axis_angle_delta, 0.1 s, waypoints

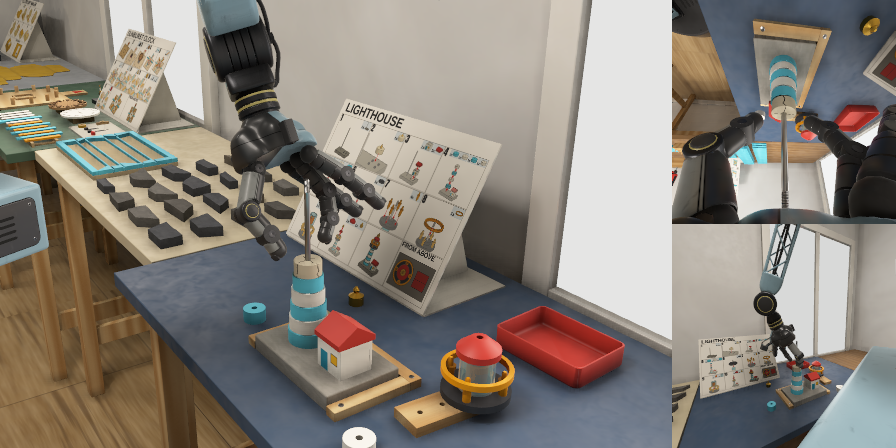R 468 -258 183, -11 -46 -88, 95 -30 4, 55, tips 0 -41 176, 30 125 157, 0 38 178, -30 124 157. Camera -281 -840 576, 76 53 -37, 57 -82 0

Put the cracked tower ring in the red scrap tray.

position: -0.1 -0.8 -1.0; rotation: -0.09 -0.89 0.45 0.3; thumb: 0.0 0.1 0.0; index: 0.0 0.0 0.0; middle: 0.0 0.0 0.0; ring: 0.0 -0.1 0.1
